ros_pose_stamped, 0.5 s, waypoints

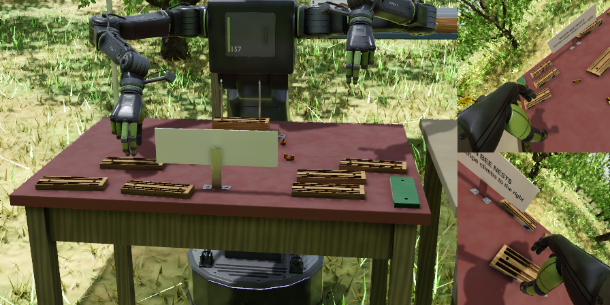R 620 -242 60, 0 0 -100, 100 3 0, 69, tips 15 5 124, 24 89 126, 7 89 125, -10 40 66, -21 39 60. L 409 325 214, -1 -3 -100, -100 -1 1, 69, tips 15 -4 125, 24 -89 125, 6 -89 125, -10 -40 66, -21 -39 59. Base. Camera 2244 297 616, -93 -16 -32, -17 99 -2
right_pose: {position: {x: 0.6201, y: -0.2416, z: 0.0596}, orientation: {x: -0.695, y: -0.719, z: -0.001, w: 0.001}}
right_gripper: {position: 0.0690}
right_thumb: {thumb_x: 0.0149, thumb_y: 0.0047, thumb_z: 0.1245}
right_index: {index_x: 0.0236, index_y: 0.0885, index_z: 0.1256}
right_middle: {middle_x: 0.0066, middle_y: 0.0889, middle_z: 0.1252}
right_ring: {ring_x: -0.0099, ring_y: 0.0403, ring_z: 0.0659}
right_little: {little_x: -0.0215, little_y: 0.0388, little_z: 0.0598}
left_pose: {position: {x: 0.4090, y: 0.3255, z: 0.2137}, orientation: {x: 0.709, y: -0.705, z: 0.007, w: 0.012}}
left_gripper: {position: 0.0694}
left_thumb: {thumb_x: 0.0152, thumb_y: -0.0043, thumb_z: 0.1248}
left_index: {index_x: 0.0238, index_y: -0.0885, index_z: 0.1253}
left_middle: {middle_x: 0.0064, middle_y: -0.0890, middle_z: 0.1253}
left_ring: {ring_x: -0.0098, ring_y: -0.0401, ring_z: 0.0659}
left_little: {little_x: -0.0215, little_y: -0.0390, little_z: 0.0595}
base: {forward: 0.0000, left: 0.0000, turn_left: 0.000}

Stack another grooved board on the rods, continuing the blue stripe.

right_pose: {position: {x: 0.6186, y: -0.2415, z: 0.0150}, orientation: {x: -0.695, y: -0.719, z: -0.005, w: 0.001}}
right_gripper: {position: 0.0694}
right_thumb: {thumb_x: 0.0150, thumb_y: 0.0043, thumb_z: 0.1245}
right_index: {index_x: 0.0236, index_y: 0.0884, index_z: 0.1256}
right_ring: {ring_x: -0.0099, ring_y: 0.0402, ring_z: 0.0658}
right_little: {little_x: -0.0216, little_y: 0.0388, little_z: 0.0595}
left_pose: {position: {x: 0.4092, y: 0.3253, z: 0.2136}, orientation: {x: 0.709, y: -0.705, z: 0.007, w: 0.011}}
left_gripper: {position: 0.0698}
left_thumb: {thumb_x: 0.0149, thumb_y: -0.0044, thumb_z: 0.1248}
left_index: {index_x: 0.0238, index_y: -0.0889, index_z: 0.1253}
left_middle: {middle_x: 0.0064, middle_y: -0.0898, middle_z: 0.1252}
left_ring: {ring_x: -0.0099, ring_y: -0.0404, ring_z: 0.0657}
left_little: {little_x: -0.0213, little_y: -0.0390, little_z: 0.0593}
